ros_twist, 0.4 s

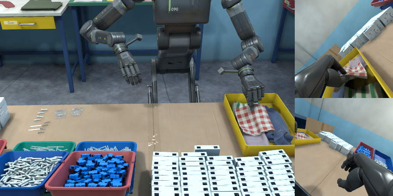R 448 -240 146, 31 32 -90, 91 16 38, 32, tips 15 23 124, 21 70 125, 4 71 125, -13 71 122, -28 73 109. L 589 231 78, 49 12 -86, -87 4 -49, 0, tips 14 -37 125, 17 -52 126, 6 -45 63, -10 -43 56, -22 -42 51. Base. Camera 1644 -238 808, -85 3 -53, 4 100 -1

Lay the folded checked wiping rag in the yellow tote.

right_twist: {linear: {x: 0.000, y: 0.000, z: 0.000}, angular: {x: 0.00, y: 0.00, z: 0.00}}
right_gripper: {position: 0.032}
right_thumb: {thumb_x: 0.000, thumb_y: 0.000, thumb_z: 0.000}
right_index: {index_x: 0.000, index_y: 0.000, index_z: 0.000}
right_middle: {middle_x: 0.000, middle_y: 0.000, middle_z: 0.000}
right_ring: {ring_x: 0.000, ring_y: 0.000, ring_z: 0.000}
right_little: {little_x: 0.000, little_y: 0.000, little_z: 0.000}
left_twist: {linear: {x: -0.012, y: 0.003, z: -0.035}, angular: {x: 0.00, y: -0.10, z: 0.00}}
left_gripper: {position: 0.001}
left_thumb: {thumb_x: 0.000, thumb_y: 0.000, thumb_z: 0.000}
left_index: {index_x: 0.000, index_y: 0.000, index_z: 0.000}
left_middle: {middle_x: 0.000, middle_y: 0.000, middle_z: 0.000}
left_ring: {ring_x: 0.000, ring_y: 0.000, ring_z: 0.000}
left_little: {little_x: 0.000, little_y: 0.000, little_z: 0.000}
cmd_vel: {linear: {x: 0.000, y: 0.000}, angular: {z: 0.000}}
